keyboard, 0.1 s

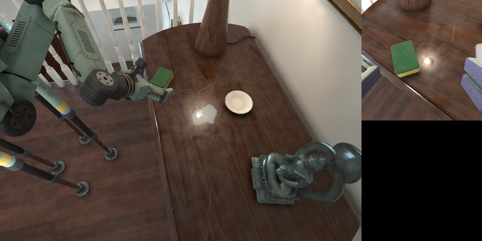R -78 537 432, 47 65 60, 74 8 -67, 120. Camera 1422, 2 89 46, 100 -2 0

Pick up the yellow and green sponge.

> a2 f6 w16 i1 q3 l2
